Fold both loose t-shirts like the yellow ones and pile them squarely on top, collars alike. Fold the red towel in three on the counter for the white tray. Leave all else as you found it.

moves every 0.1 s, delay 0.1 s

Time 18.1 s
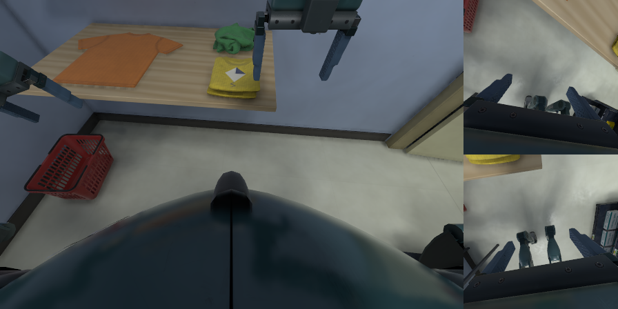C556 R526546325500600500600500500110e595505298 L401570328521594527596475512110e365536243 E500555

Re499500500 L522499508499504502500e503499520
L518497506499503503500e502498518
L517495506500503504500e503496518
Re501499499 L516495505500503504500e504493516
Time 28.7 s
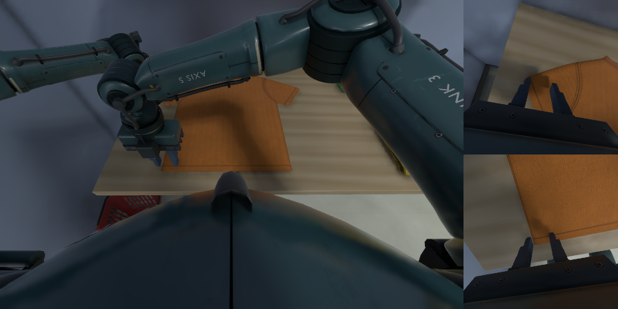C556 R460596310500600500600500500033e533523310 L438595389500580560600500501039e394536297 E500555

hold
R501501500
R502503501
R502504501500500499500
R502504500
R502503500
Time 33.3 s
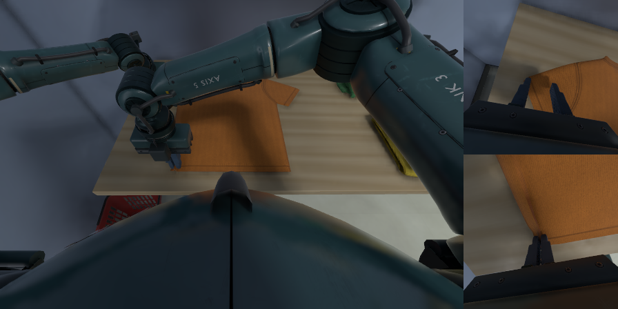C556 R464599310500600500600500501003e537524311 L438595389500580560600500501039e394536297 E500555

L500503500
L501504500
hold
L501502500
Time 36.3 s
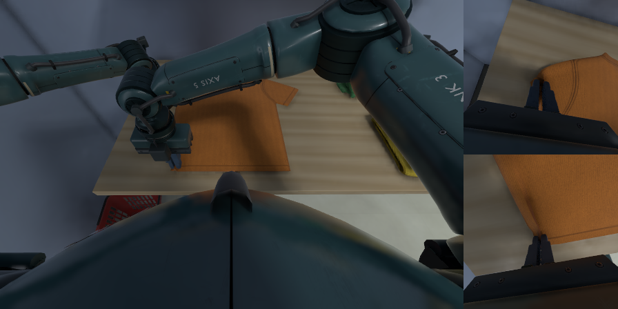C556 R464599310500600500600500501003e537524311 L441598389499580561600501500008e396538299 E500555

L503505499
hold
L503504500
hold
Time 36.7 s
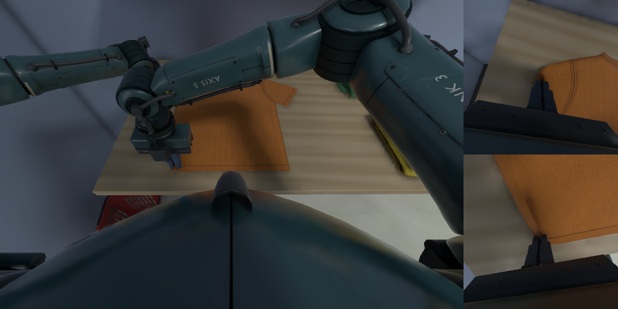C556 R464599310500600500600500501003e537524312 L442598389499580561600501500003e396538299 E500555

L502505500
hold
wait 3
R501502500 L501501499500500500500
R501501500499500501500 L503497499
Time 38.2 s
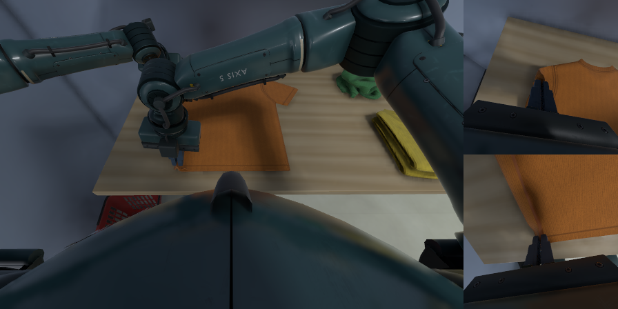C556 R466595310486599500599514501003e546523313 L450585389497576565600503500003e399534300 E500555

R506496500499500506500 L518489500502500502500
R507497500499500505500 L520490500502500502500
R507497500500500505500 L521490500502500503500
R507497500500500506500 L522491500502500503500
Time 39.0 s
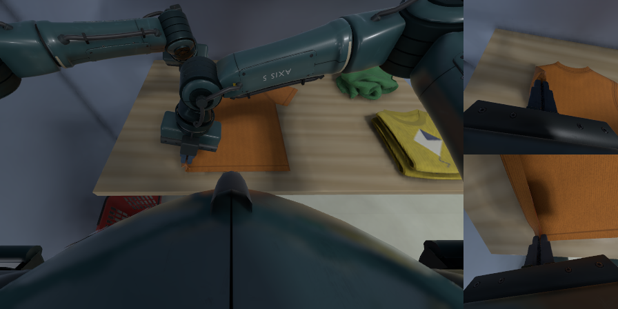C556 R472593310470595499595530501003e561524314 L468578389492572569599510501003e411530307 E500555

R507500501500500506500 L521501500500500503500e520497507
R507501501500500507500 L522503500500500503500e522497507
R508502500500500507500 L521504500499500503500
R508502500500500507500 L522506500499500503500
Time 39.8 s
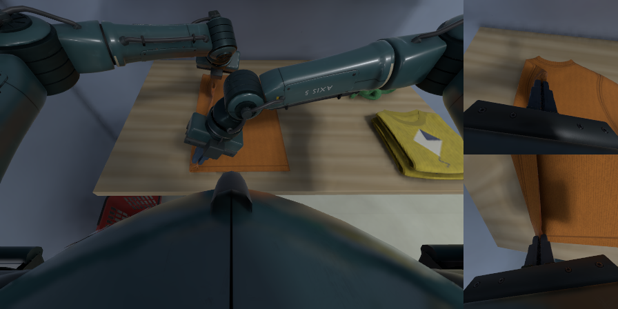C556 R479594310451587499587549501003e578530312 L487582389486573567598518501003e430531313 E500555

R506503500500500506500 L518511500498500502500
R505502500500500506500 L517512500498500502500
R505503500500500506500 L516514500498500502500
R506504500500500506500 L515515500498499502500
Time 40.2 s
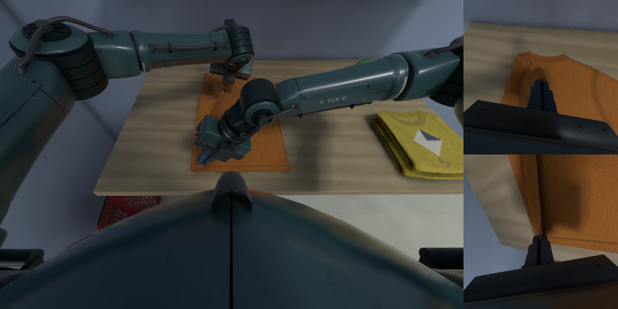C556 R481595310443582499582557501003e585534310 L494587389484574565598521500003e439534314 E500555

R504503500500500505500 L513515500498499501500e520507500
R503503500500500505500e509504496 L511515500498500501500e517505499
R502502500e506503497 L508511500
R501501500500500502500e504503498 L506508499499500500500
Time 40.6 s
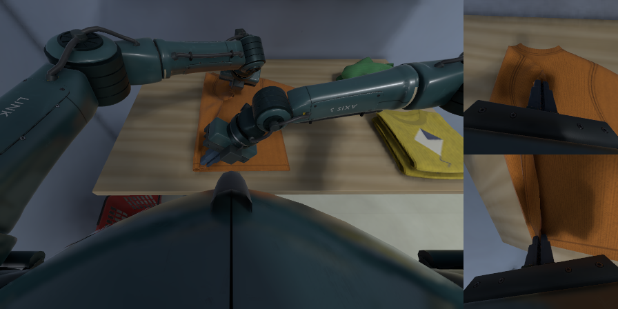C556 R483596310437578499578563500003e590537308 L500593389482576563597523500003e448537314 E500555

R501501500e501502499
L501502500
hold
hold
hold
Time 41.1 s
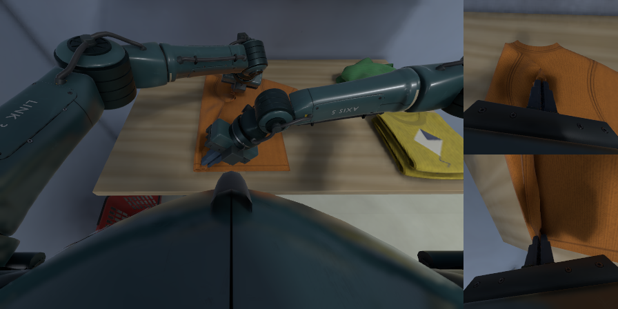C556 R483596310437577499577563500003e591537307 L501595389482576562597523500003e450538313 E500555

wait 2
R500499500500500499510
R500499500500500497513 L500500500500500500514
R500498500500500494500 L501499500500500499500
R501498500500500492510 L501499501500500497522
R501498500500500490500 L501500501500500496500
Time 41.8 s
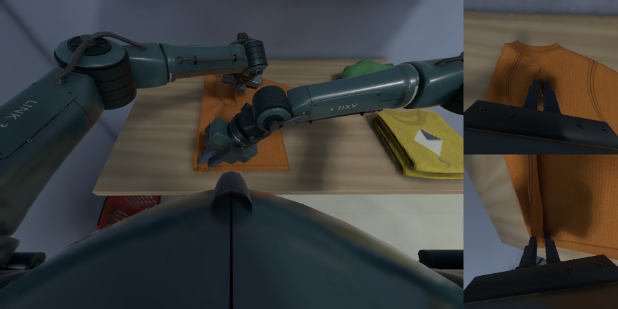C556 R483596310440580499580560500016e589535308 L501594389482576562597523500015e450538314 E500555

R502498500500500489505 L502500500500500497509
R504499500500500489500 L505500500500500497500
R506499500500500488503 L508500500500500496504
R509500500500500488500 L512501500500500495500
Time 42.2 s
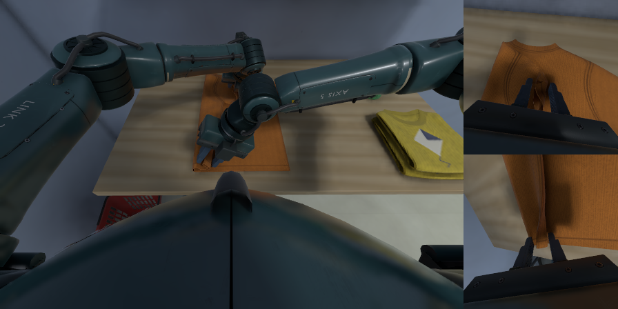C556 R484595310453588499588547500030e583530310 L502594389486577562598518501033e449539314 E500555

R511500500500500488500 L515500500500500495500
R514500500500500489500 L518500500500500496500
R515499500500500490500 L519499500501500496500
R517495500500500492500 L521496501501500496500
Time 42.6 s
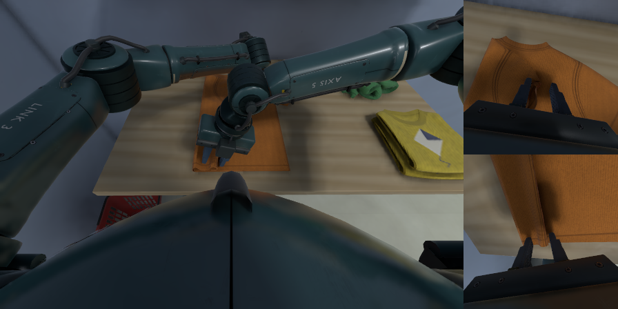C556 R489595310469595499595531500033e579525311 L508594389491578562599511501037e452540313 E500555

R518491499500500494500 L521491502502500496500
R512488500500500495500 L512488503502500496500
R504487500500500496500 L500486504502500497500
R497487499500500496500 L489485505502501497500e484491504
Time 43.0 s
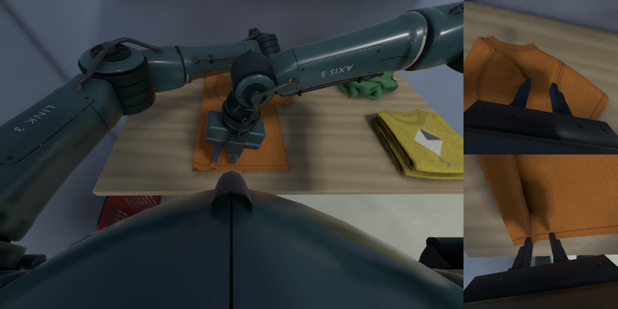C556 R495591310479598500598521500033e580521310 L515591390495577564600505501037e457540312 E500555

R495487498500500497500e489486500 L483484506502501497500e477489504
R493489498500500497500e487488501 L478486507e476491503
R492491499500500497500 L477489506501500498500e476494502
R492495499 L479494505e478497501
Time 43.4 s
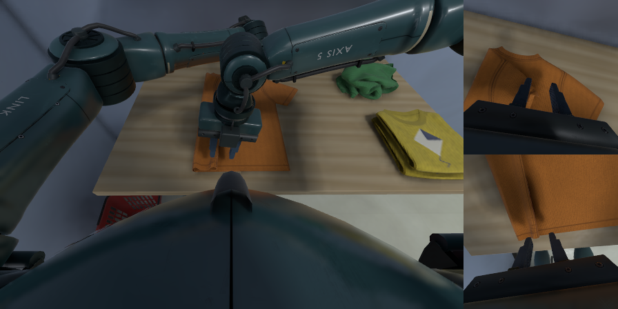C556 R494586309484599500599516501033e576516310 L509585393499575566600502500037e449536314 E500555

R492498500500500498500 L479497506501500499500e480499500
R492500500500500498500 L480500505501500500500e483499500
R492500500500500497500 L479501505
R491501500 L479501505501500500500
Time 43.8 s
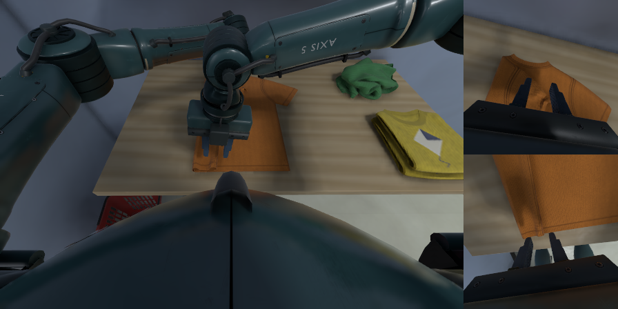C556 R490585309487599500599513500033e571515311 L500584395500574567600500500037e440535314 E500555

R491502500500500498500 L479502505502500500500
R490502500500500498500 L478502505
R489503500 L478503505
R490504500500500499500 L479503505
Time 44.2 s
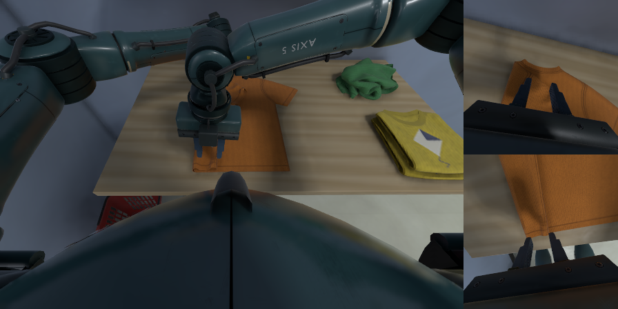C556 R486586309491600500600509501033e565515312 L491584397500573569600500500037e432536313 E500555

R492504500500500499500 L482504504501500500500
R493503500500500499500 L486503502
R495502500 L490503501
R498501500
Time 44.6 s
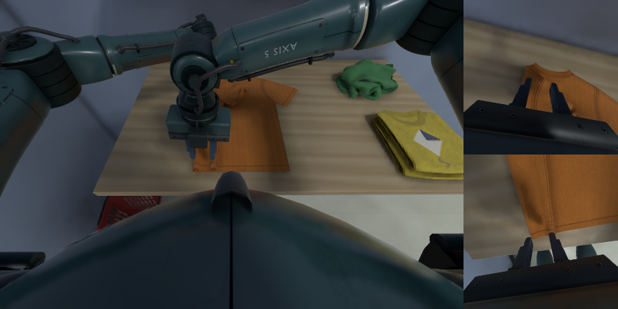C556 R483587309492600500600508500033e560516312 L483586398500572569600500500037e426537312 E500555

hold
L500500500
hold
L500500501500500500497
R499502500500500499500 L499502502
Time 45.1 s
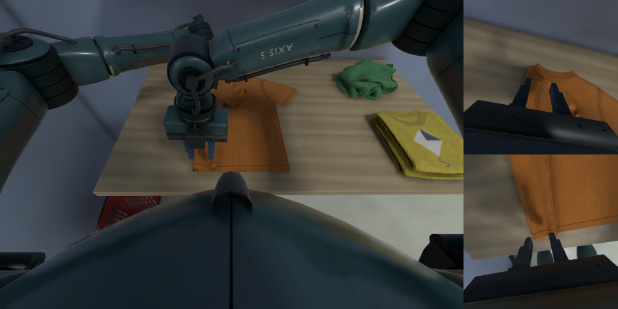C556 R482587309492600500600508500033e559516312 L482586399500572569600500500037e425537312 E500555

R499504500500500497500 L498504503500499500497
R498507500500500496500 L495507505e501501500
R498510501501500496500 L495509507e502501500
R498512500500499496500 L494512509
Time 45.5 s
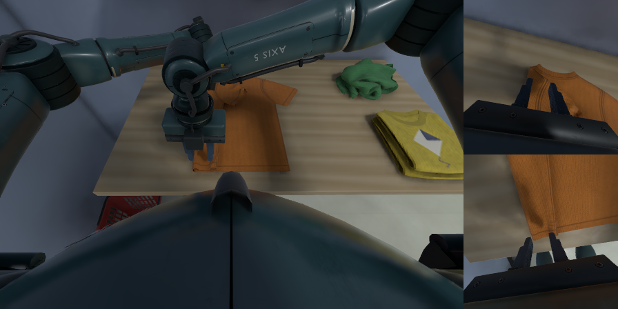C556 R482589309496600500600504500033e557516313 L481588400499572569600500501033e426538312 E500555

R497513500500500497500 L495513509
R498514500500500498500 L496514509
R499512501 L497511508
R499510500 L499509506
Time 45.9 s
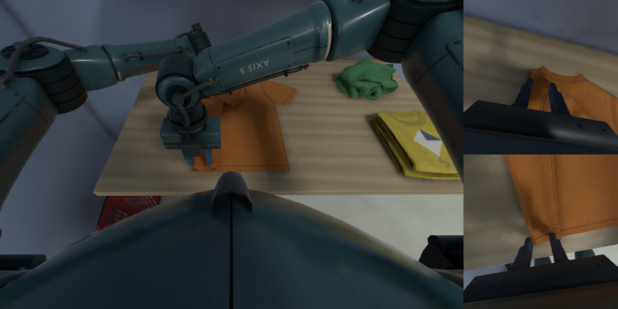C556 R481594309500600500600500501033e552519313 L478593404499572569600501501033e428541312 E500555

R499507500500500500497 L499505504
R500503500500500500508 L499503502500500500497
L500501501500500499509
hold
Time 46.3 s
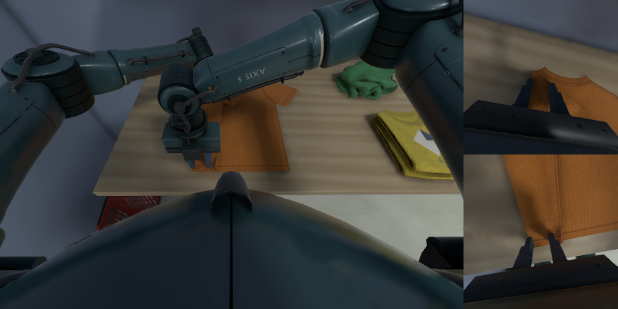C556 R480598309501600500600499501031e551520313 L478596406499572569600501501030e429542312 E500555

R500500500
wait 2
R500501500
R500502500
R500503500
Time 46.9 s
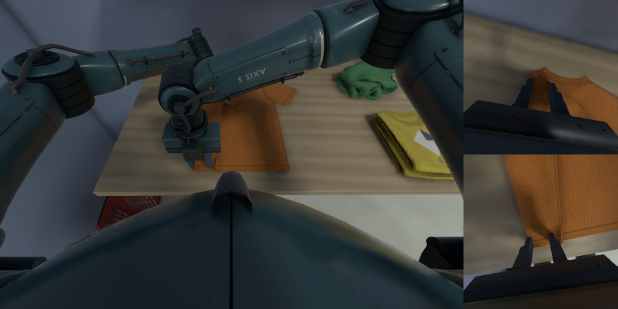C556 R480598309501600500600499501031e551520313 L478596406499572569600500501032e429543312 E500555

R500503500
R500503500
R500503500
R500503500
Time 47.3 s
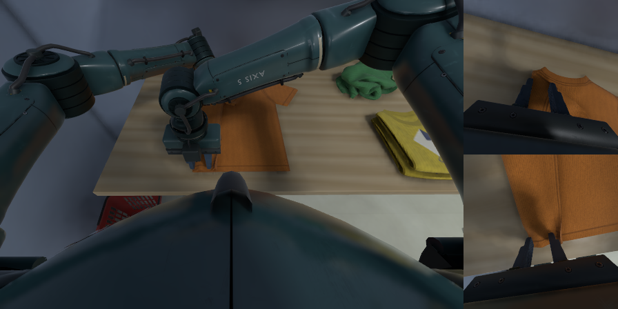C556 R480599309501600500600499501031e551521313 L478596406499572569600500501032e429543312 E500555

R500503500
R501503500500500500495
hold
R502503500500500501495
R503503500
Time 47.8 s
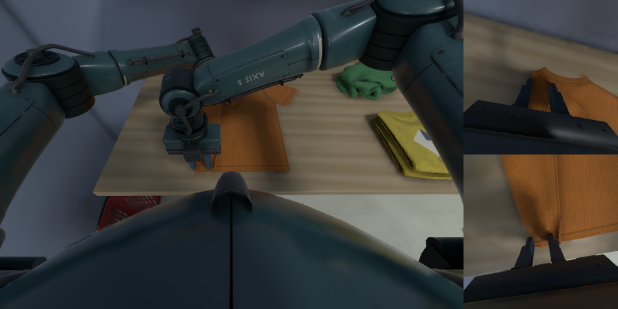C556 R480599310501600500600499501027e551521313 L478596406499572569600500501032e429543312 E500555

R503503500500500500495
hold
R502503500500500500496
R503503500
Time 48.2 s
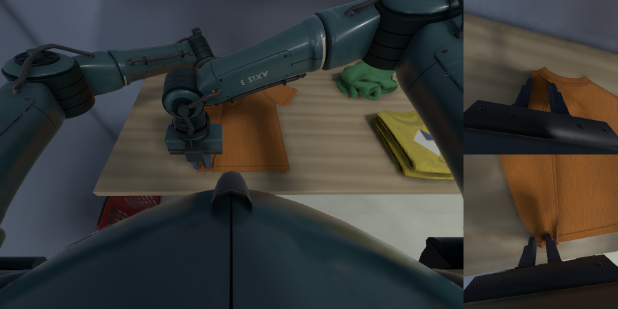C556 R481599310500600500600500501018e552521314 L478596406499572569600500501032e429543312 E500555

R503503500500500500495
R503503500
R503503500500500500497
R503503500
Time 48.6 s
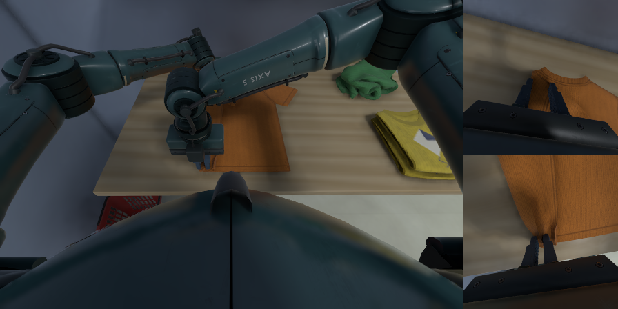C556 R482599309500600500600500501011e553521314 L478596406499572569600500501032e429543312 E500555

R503503500500500500497
R503503500
R504503500
hold
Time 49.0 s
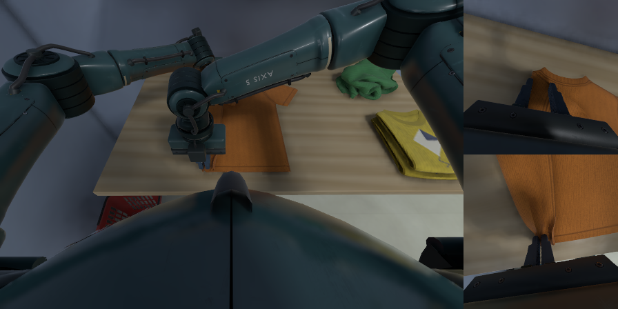C556 R483599309500600500600500501004e554521314 L478596406499572569600500501032e429543312 E500555

R503503500
R502503500500500499490
hold
hold
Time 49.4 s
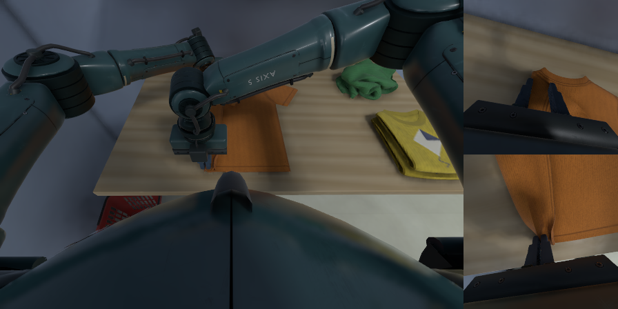C556 R483599309500600501600500501003e555521314 L478596406499572569600500501032e429543312 E500555

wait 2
L500501500
L500502500
L500503500
L500504500
L500504500
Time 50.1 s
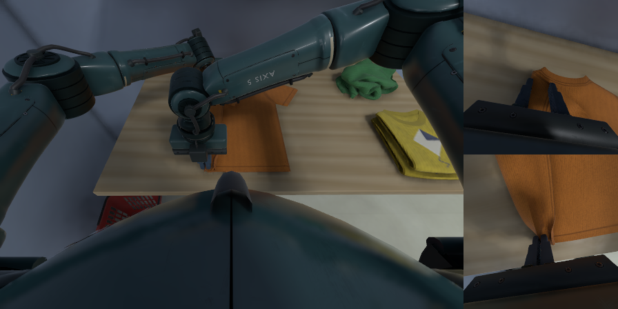C556 R483599309500600501600500501003e555521314 L478596406499572569600500501032e429543312 E500555

L500504500
hold
L500503500
L501504500500500500495
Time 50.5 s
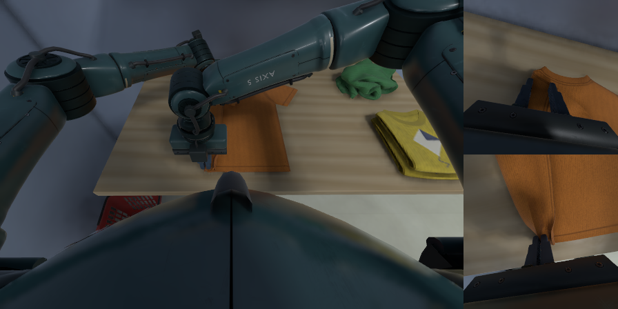C556 R483599310500600501600500501003e555521314 L478597406499572570600500501032e429543312 E500555

hold
L502504500499500500495
L502504500
L502504500499500500496
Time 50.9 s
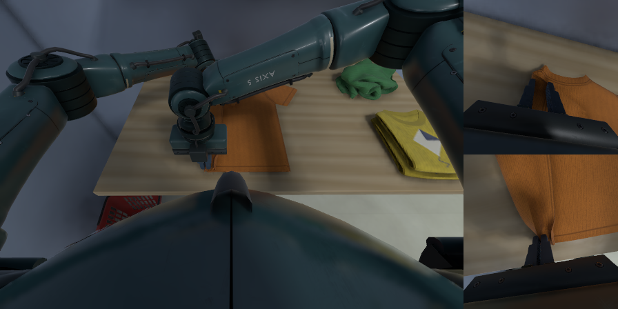C556 R483599310500600501600500501003e554521314 L478597406499572570600500501023e430544313 E500555

L503504500
L502504500500500500495
L503504500
L502505500499500500496
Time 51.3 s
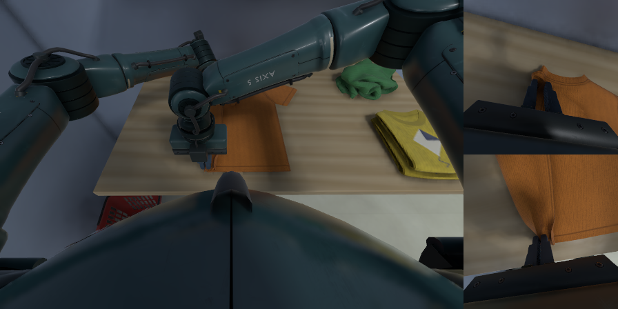C556 R483599310500600501600500501003e554521314 L479597406499571570600500501015e430544313 E500555

L503505500
L502504500499500500497
L503504500
L502505500499500500497
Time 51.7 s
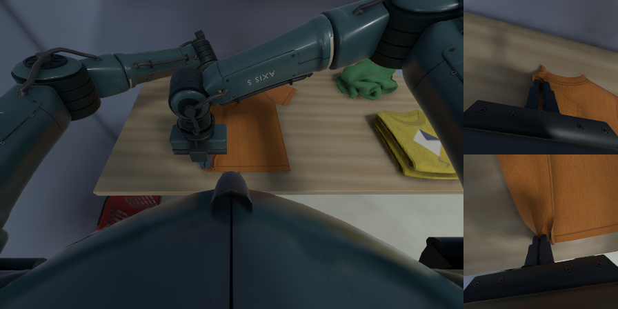C556 R483599310500600501600500501003e554521314 L480597406499571570600500501008e431544313 E500555

L503505500
L503504500
L503504500
L502505500
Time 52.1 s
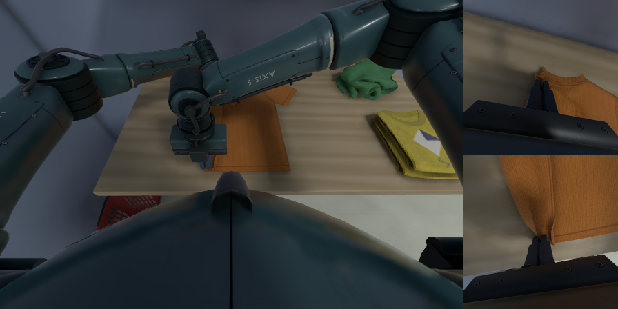C556 R483599310500600501600500501003e554521314 L481597406499571570600500501005e432544313 E500555

L502505500499500500490
hold
hold
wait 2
R501500500499500500500 L501502500500501500500
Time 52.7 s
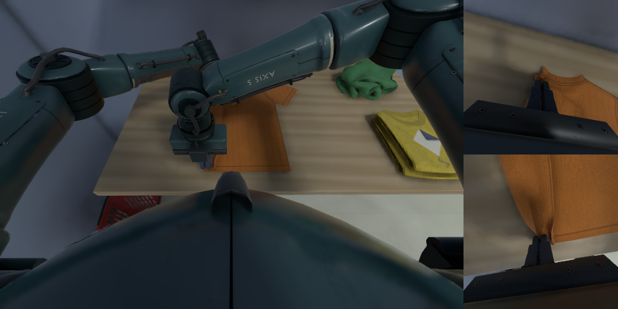C556 R483599310500600501600500501003e555521314 L481597406499572570600500502004e432544313 E500555

R502497500499500501500 L501498500
R502492501500501503500 L502493500501501500500
R502488501500501504500 L502488500503501500500
R502485500499500505500 L503485500504500500500
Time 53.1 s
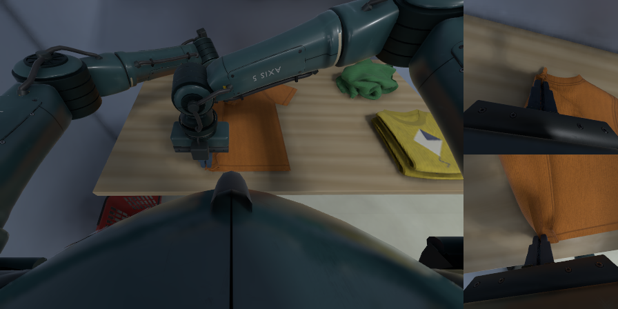C556 R484596309497600500600503500003e556520313 L482595406500571571600500500004e432543313 E500555

R503483500499500507500 L503484500504500500500
R505484500500500508500 L505484500504500500500
R506485500500500508500 L506485500504500500500
R508486500500500508500 L508485500504500500500
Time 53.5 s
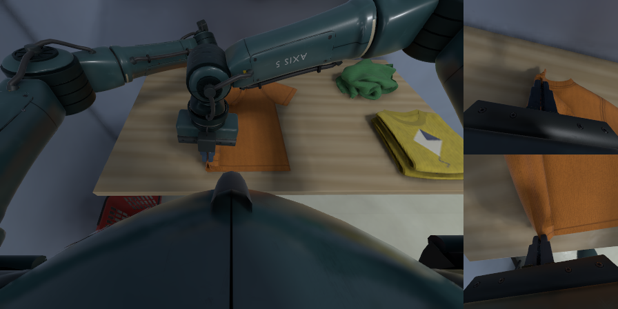C556 R486590309487599500599513501003e564518313 L483589406500566575600500500004e430541313 E500555

R510487500500500509500 L510486500504500500500
R510488500500500509500 L510488500503500500500
R509491500499500508500 L510491500503500500500
R507493500500500506500 L508494500
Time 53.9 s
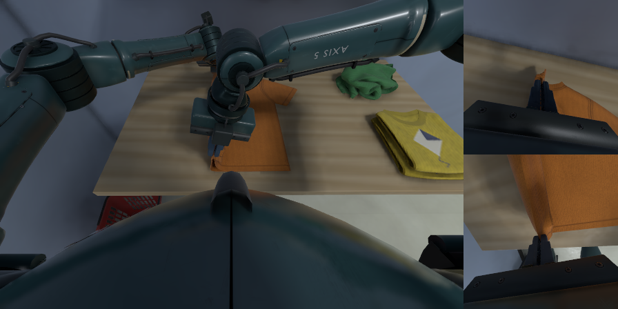C556 R490584309475597500597525500003e576518311 L487583406500562578600500500004e431539313 E500555

R506496500500500504500 L506496500502501500500
R503498500 L503497500
R501500500500500501500 Le500495500
R500500500
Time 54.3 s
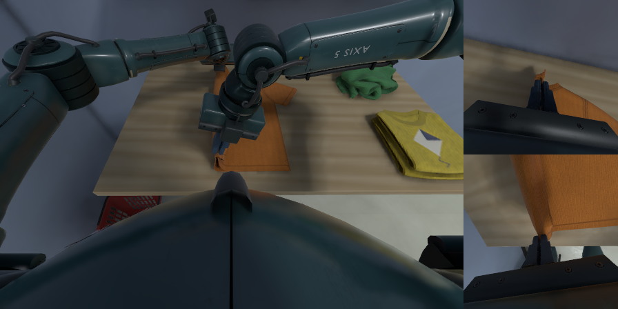C556 R492582309470595499595530500003e582519309 L489581406500561580600500500004e433539313 E500555

hold
hold
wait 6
B500498500
B500493500
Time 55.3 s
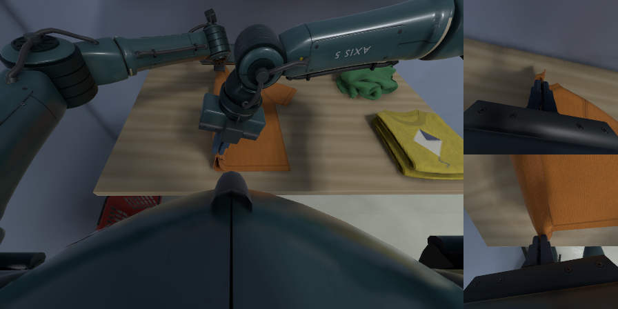C556 R492583309470595500595530500003e582519309 L489582406500561580600500500004e433538313 E500555

B500487500
B500482500
B500477500
B500473500
